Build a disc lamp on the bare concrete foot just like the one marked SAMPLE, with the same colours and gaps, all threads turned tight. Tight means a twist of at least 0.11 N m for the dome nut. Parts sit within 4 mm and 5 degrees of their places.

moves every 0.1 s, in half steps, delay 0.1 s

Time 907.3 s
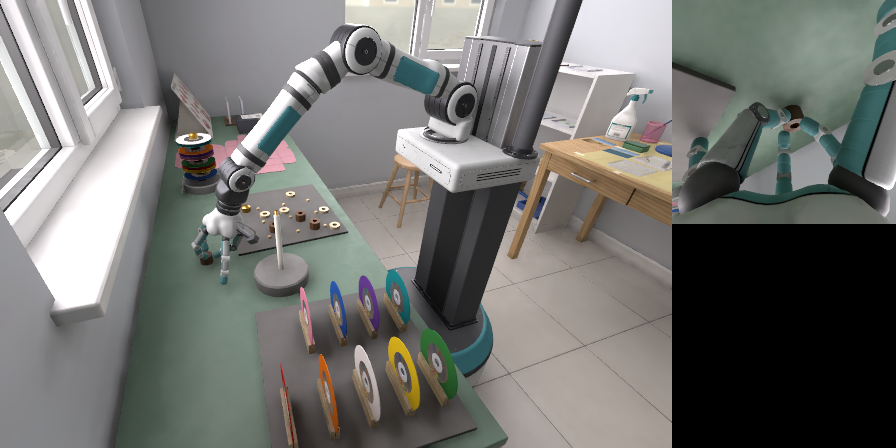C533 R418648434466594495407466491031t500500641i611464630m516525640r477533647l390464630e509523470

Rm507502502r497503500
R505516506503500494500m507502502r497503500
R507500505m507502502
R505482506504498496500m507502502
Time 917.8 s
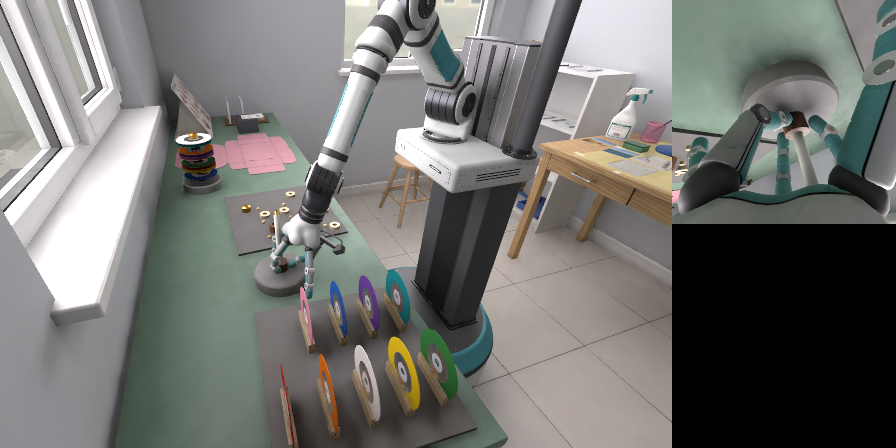C533 R471642417467594497406466490044t500503639i611464630m526534647r473535647l390464630e535499460

Rm502504500r499503499
Rr499503500
hold
R504496502t500487505i501499499m499498500r501498500l497499499
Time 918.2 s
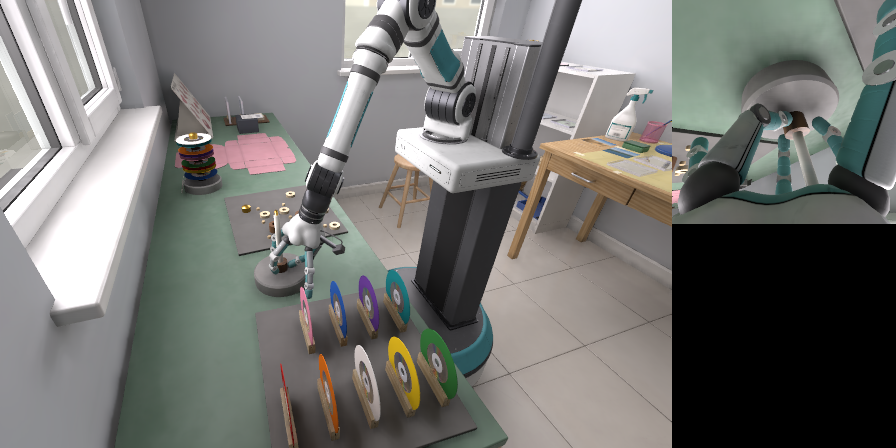C533 R471642417467594497406466491050t500503639i611464630m528539647r472539647l390464630e535499460

R522482504t500476508m496495500r504495500
R545468508t500479506m494492500r506492500
R563458508m493491500r507491500
R567452506m493490500r507490500
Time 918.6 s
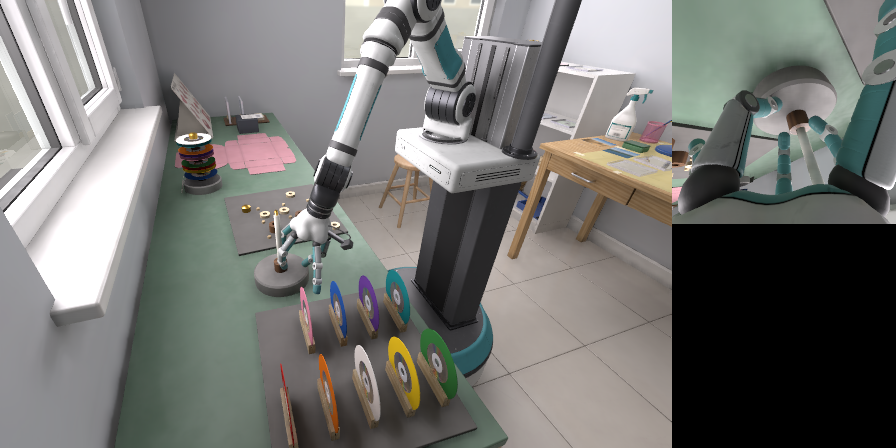C533 R478638418466594497406466491052t500481646i612463629m524533647r476534647l387463629e538496461

R560440495500498498500m493490499r507490499
R549430482500496496500m493490499r507490499
R535424461497496494500m494491500r506491500
R523426442497494494500t500506497i500500501m498497498r502497498l501500500
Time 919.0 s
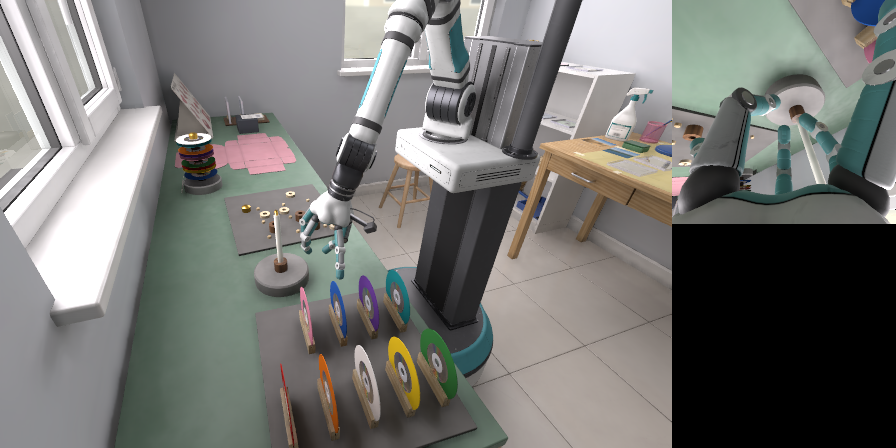C533 R489625415468595496406467489034t500479647i612463629m516522646r484522646l388464630e549486467

R517434426497492494500t500499500i501500500m500499500r500499500l499500499
R519446418495490492500m499499500r501498500
R522466414495490492500t500502499i498501501m498497499r502497499l498499498
R522486414495490492500t500512494i496501504m493491495r507491495l501500501
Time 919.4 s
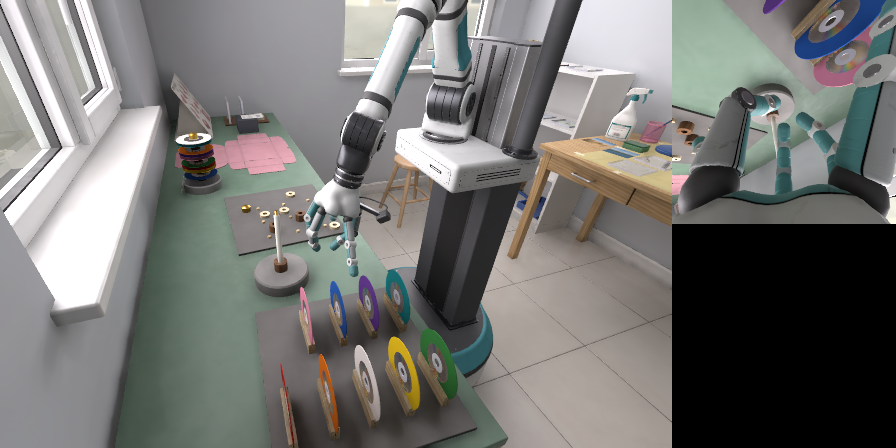C533 R494612398472596491406471484029t500479646i613463629m514519646r486519646l390464631e555484467

R521504420493490495500t500499501i500500499m499499501r501499501l498499498
R516510430493490495500t500499500i502499498m500500501r501500500
R513512445496492496500t500492504i503499497m502503503r498503503l497499497
R512510457496494496500
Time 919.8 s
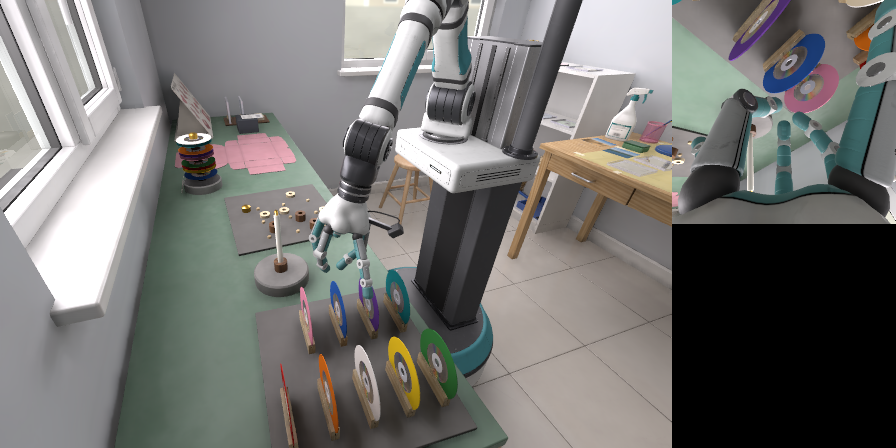C533 R498613381477596486406475478021t500483645i612464630m511516646r489516645l389464631e554488460

R509508471
R504504482498498498500l498499498
R503502492
hold
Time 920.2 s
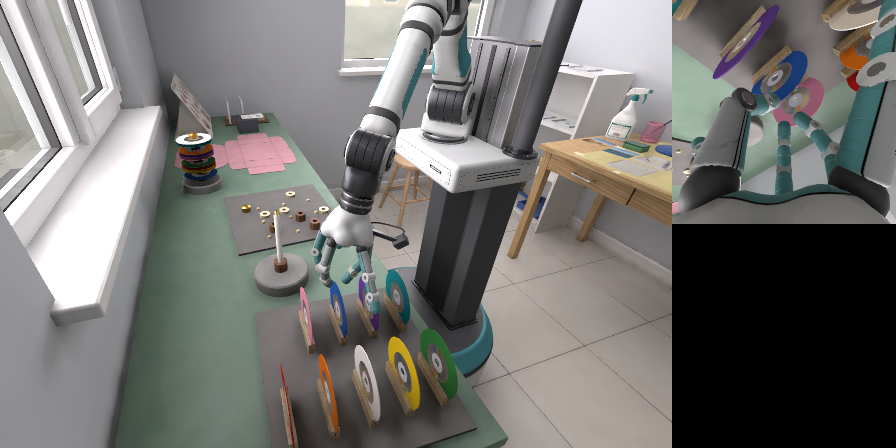C533 R499615375479597485406476476026t500479647i613463629m512517647r488517647l389464631e553492455

Rl499500499
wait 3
Rl498499498
hold
hold
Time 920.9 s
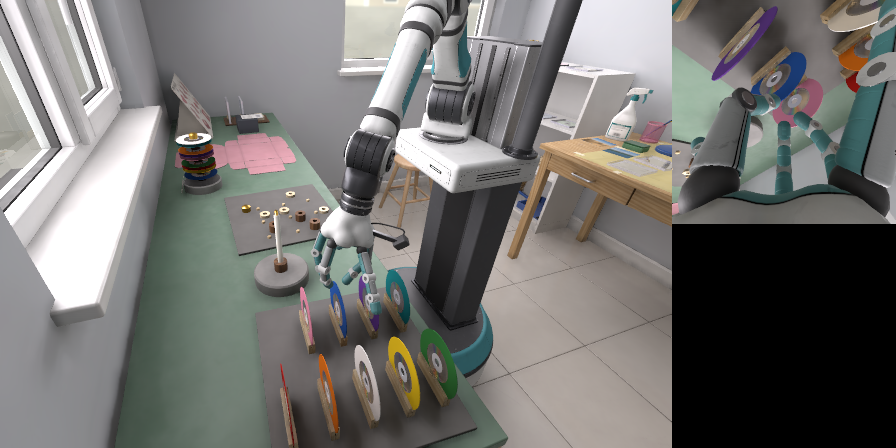C533 R499615375480597484406476476026t500479647i613463629m512517647r488517647l388464630e553492455

R504514504t500504500m498497500r502497500l499500499
R507530505t500506500m497496500r503495500
R507534505t500506500m497495500r503495500
R504526504t500506500m497495500r504495500
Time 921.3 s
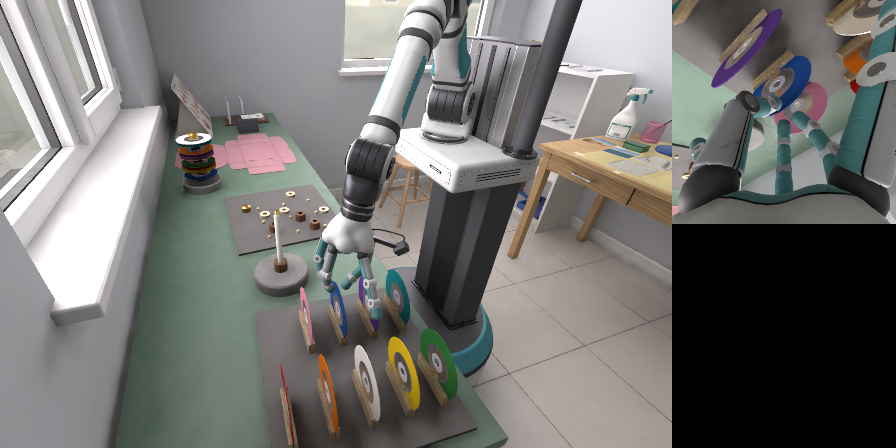C533 R500620375480597485406476476019t500483647i613463629m510514647r490514647l388464630e552493454

R502514504t500506500m497495500r504495500
Rt500506499m496495499r504495499
Rt500506499m496495499r504495499
Rt500505500m496495500r504494501
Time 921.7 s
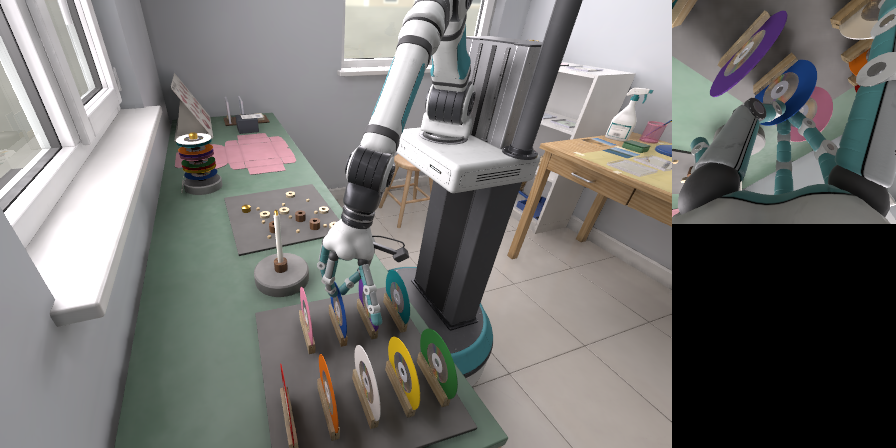C533 R500623376479597485406476476006t500491647i613463629m507509647r493509647l389464631e552495452

Rt500505500m495495502r505494502
Rt500501499r504495500
Rt500505496i498501502m495495494r505494493l500500499
R500494502t500510492i494502505m492491489r508490489l503501502
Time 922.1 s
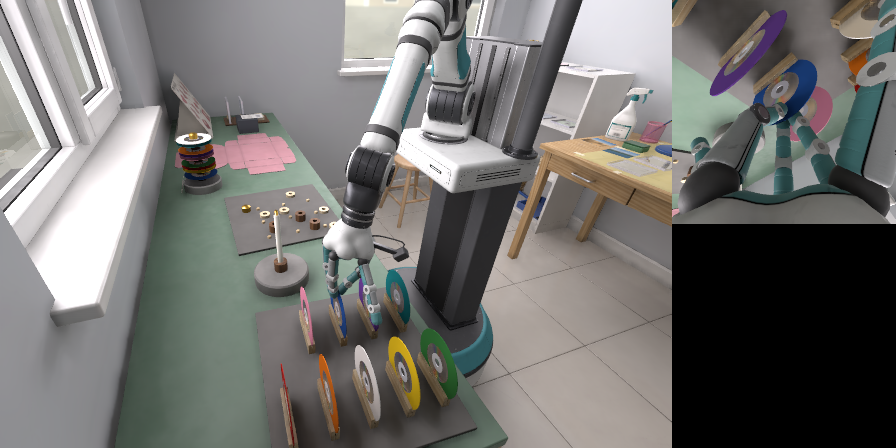C533 R500623376479597484406476476001t500493647i613463629m506507651r494507651l389464631e552495452

R500474502t500513491m491490488r510490488l506502505
R502448502t500511493i494502505r509489490l505502504
R502426504i494502505l504501503
R500414504498500500500t500509495i494502505m492489492
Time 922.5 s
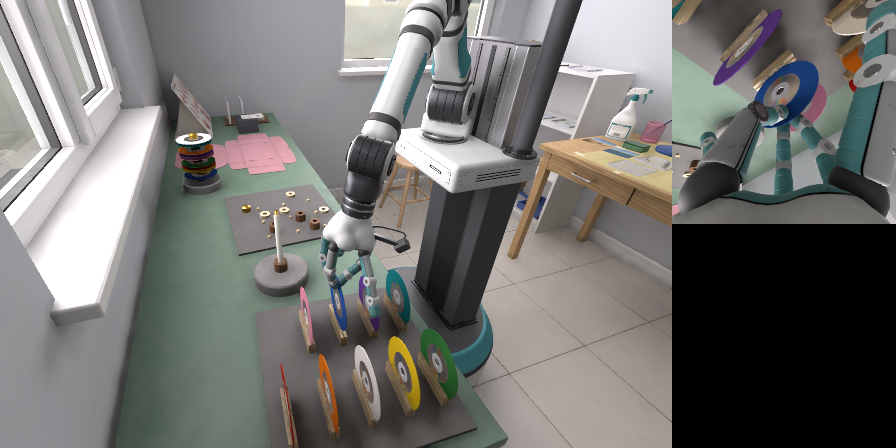C533 R500616375479597484406476476000t500495645i606466635m506507647r494507647l398467639e553492455

R499402508494504499500i494502504l501500500
R497398516492510497500i494502504
R492412527485518493500i493502504
R489436535479526492500i493502504l497499498
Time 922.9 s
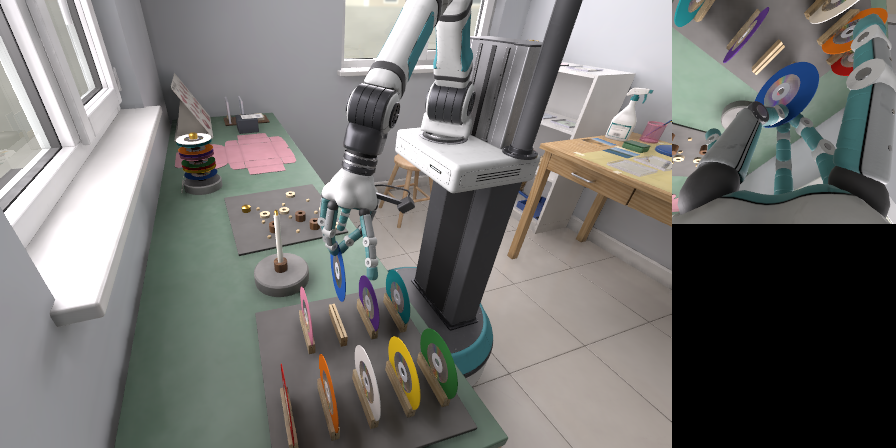C533 R500595378480596480404476482000t500495645i599468640m506507647r494507647l404469642e558484464

R489466537477528490500i494502504
R489486537477528490500i495502503
R489496539477526488500
R489498539477526488500i499500500
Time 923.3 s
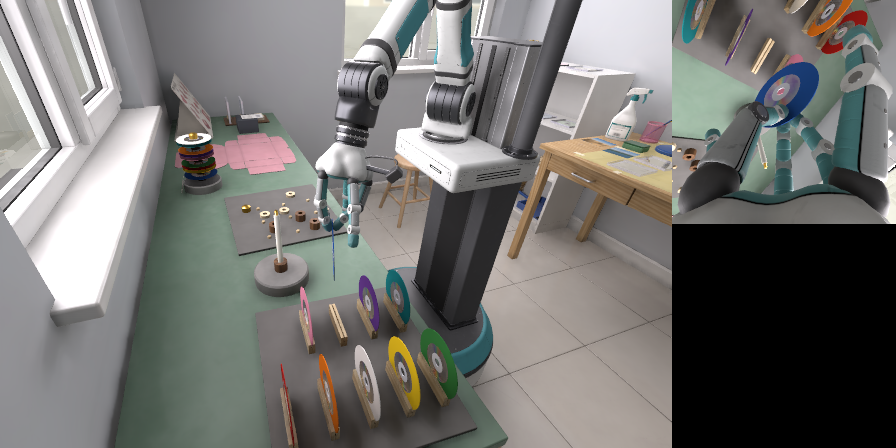C533 R497589385482593468402483506000t500495645i592470644m506507647r494507647l403468642e560479475

R489498539477526486500i499500500m491490492
R489498539477526486500
R487498539476526484500i498501501
R489500539478524484500
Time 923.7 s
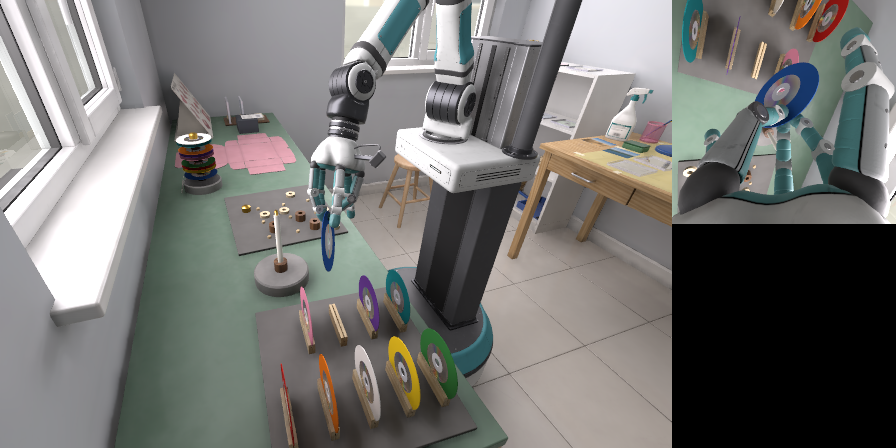C533 R495589392484588456404496527000t500495645i590471645m506507647r494507648l402468642e561476482

R489500537478524482500
R489500537478524482500
R489498539478524480500
R491498539478522480500
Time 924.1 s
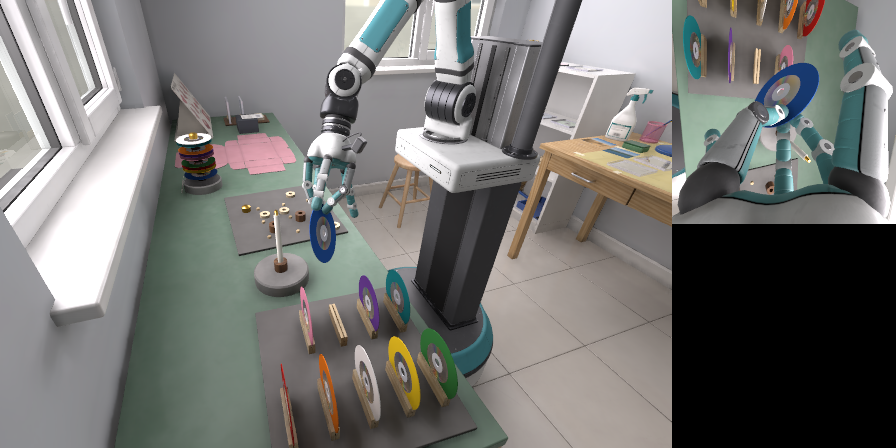C533 R492589400486582445411514543000t500495645i589471645m506507647r494507648l402468641e562475487

R489500537478522478500
R489500537478522478500
R489500537478520478500
R489498537478520476500
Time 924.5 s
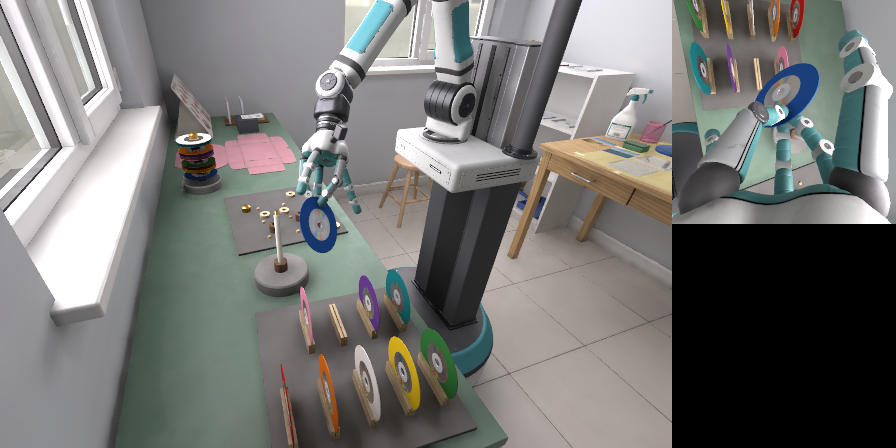C533 R490589407489574434423536553000t500495645i589471645m506507647r494507648l402468641e560474490

R489500539480520474500
R489500539480518474500
R491502537480516474500
R489500537480516474500
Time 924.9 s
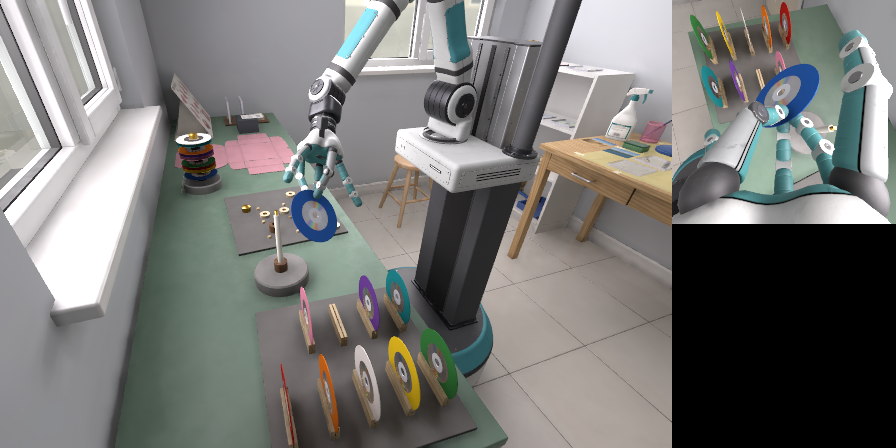C533 R487589414492565424440557555000t500495645i589471645m506507647r494507648l402468641e557475493

R489500537481516472500
R489502539481516472500
R489502537481516472500
R489502537481514472500t500510494r509489492
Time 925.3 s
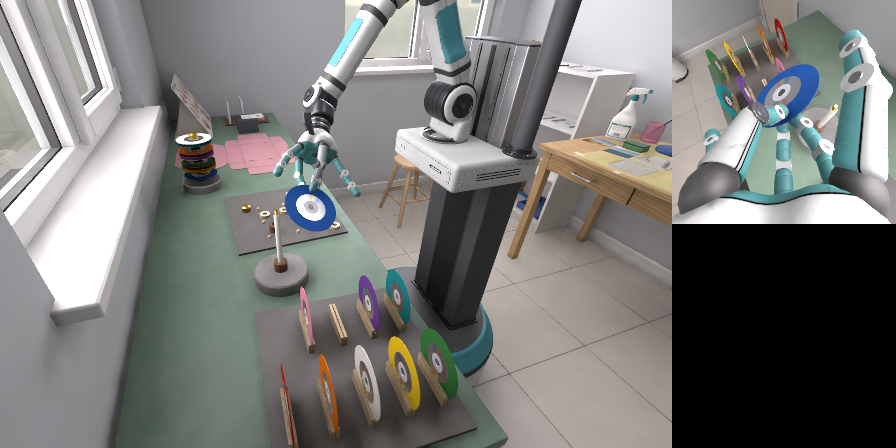C533 R485589422495555416460576552000t500495645i589471645m506507647r494507648l402468641e551477495

R489502537481512470500
R489502537481512470500
R491500533484510473500
R493500529486508477500
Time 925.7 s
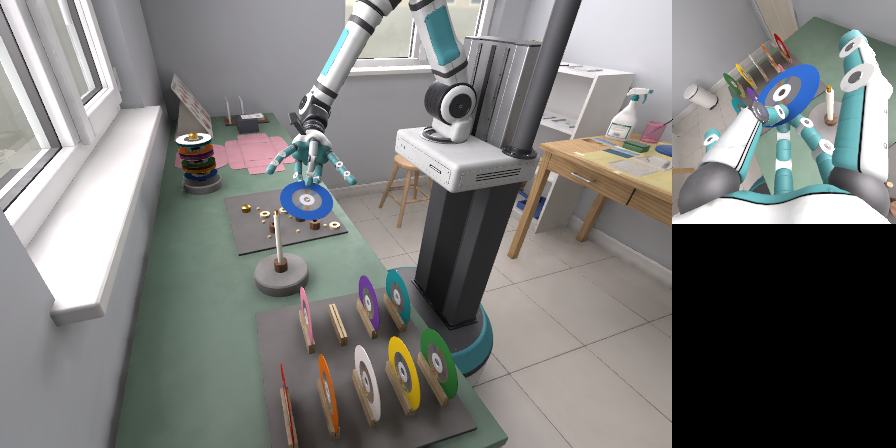C533 R482590429498544410483588543000t500495645i589471645m506507647r494507648l402468641e544479497

R494500525488506479500
R496500520490504483500
R497500514493502489500
R499500508495502494500
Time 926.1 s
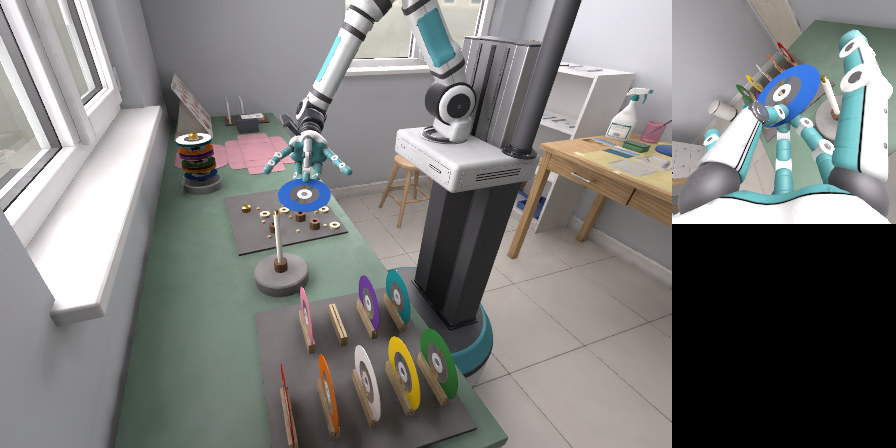C533 R481590434500536407498593536000t500495645i589471645m506507647r494507648l402468641e538482500

R500500504498500496500
hold
R500498502500500500500
hold
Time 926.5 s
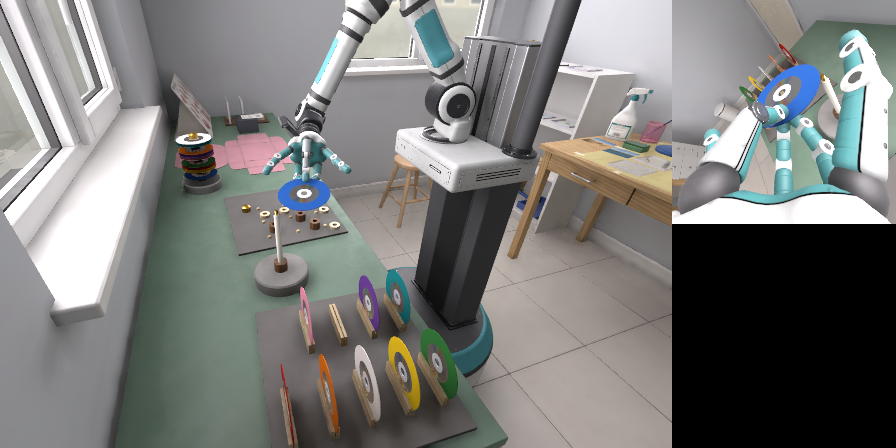C533 R481590434500535406500594535000t500495645i589471645m506507647r494507648l402468641e537483500

hold
hold
R502498502
hold
hold
Rm492490492r510489491
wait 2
R475504494
R449508487502498502500
R434514482504496502500
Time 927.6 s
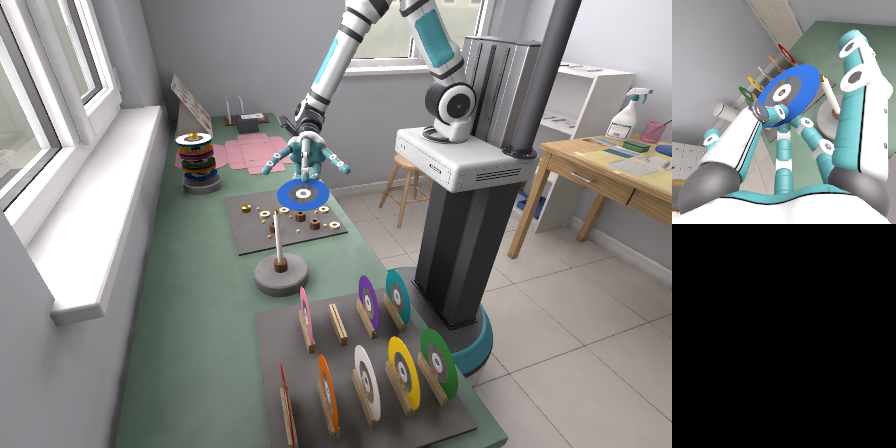C533 R479590434500535406500594535000t500496645i589471645m506508647r494507648l402468641e535484500

R434516480504496502500
R452522484504498502500
R475526492
R490528499
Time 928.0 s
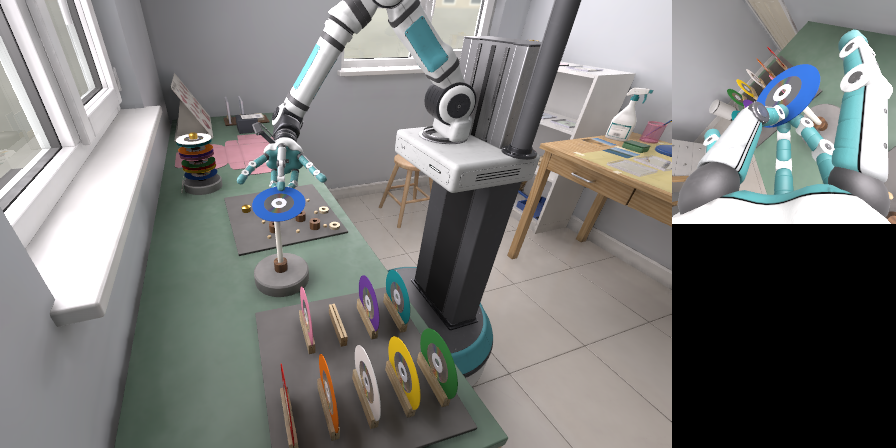C533 R466595429503538408498592538000t500496645i589471645m506508647r494507648l402468641e527490497

R498528502
R500530502
R502534502
R502552502
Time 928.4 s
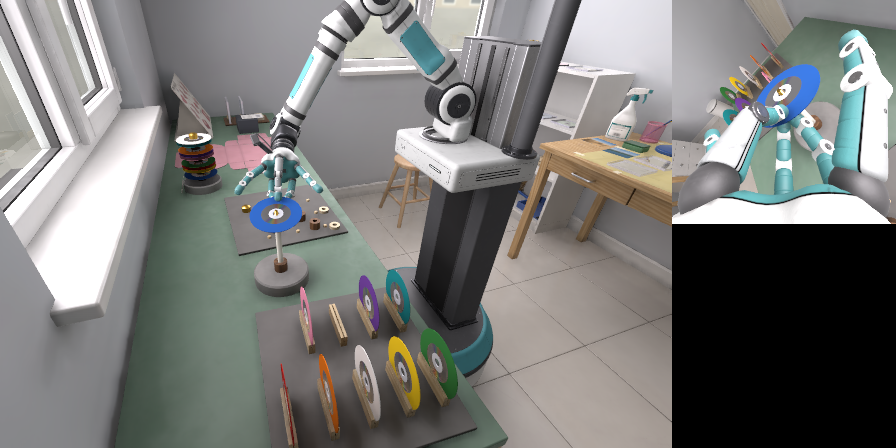C533 R464601429502538408498592538000t500496645i589471645m506508647r494507648l402468641e522494496

R502572502
R502586500
R500586502
R500584502
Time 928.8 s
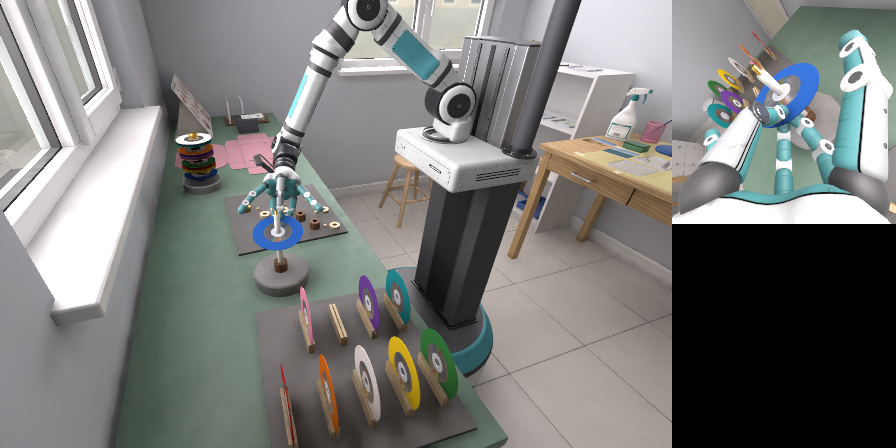C533 R464616429502538408498592538000t500496645i589471645m506508647r494508648l402468641e514503495

R502578500
R502558502
R502536502
R502516500
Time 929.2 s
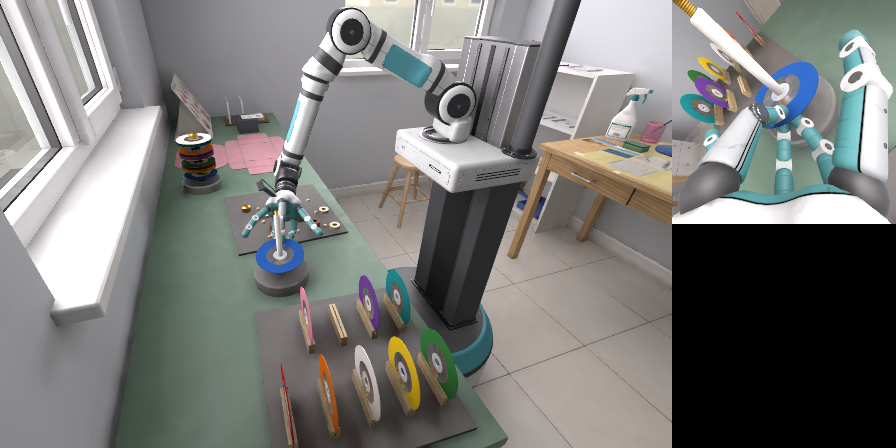C533 R464632429502538408498592538000t500496645i589471645m506508647r494508648l402468641e506516494

R502504500
hold
hold
hold
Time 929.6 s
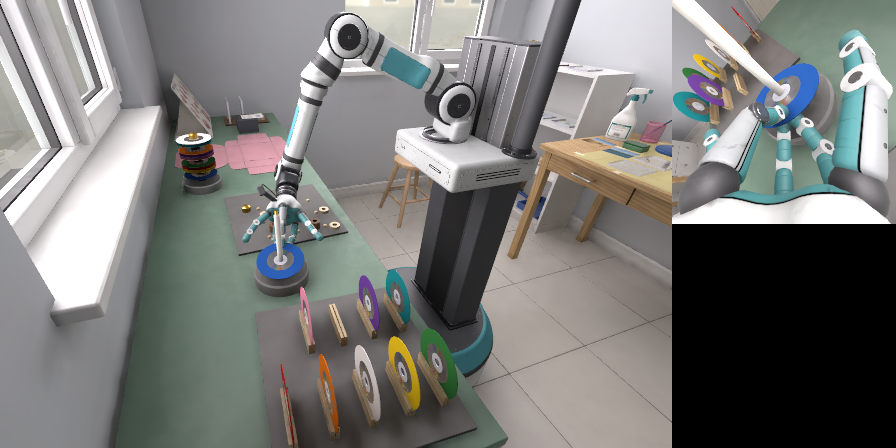C533 R464635429502538408498592538000t500496645i589471645m506508647r494508648l402468641e505517494

hold
R500498500
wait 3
Rt500505497m495495497r505494496l499500499
R500498498t500499500m500499500r500499500l499500500
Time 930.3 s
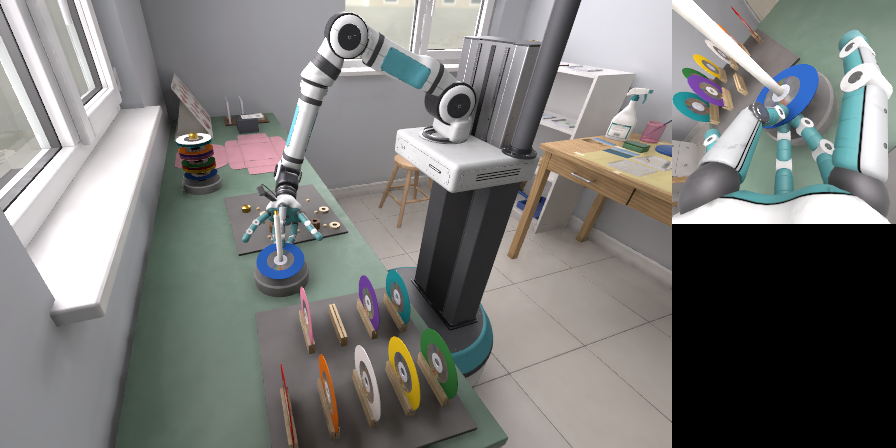C533 R464635429502539408498592539000t500496645i589471645m506508647r494508648l402468641e505517494

Rm500501500r500501500
R502498500t500499500m500500499r500500499
R503494514t500499500m500501499r500500499
R503488532m501501499r500501499l501500501
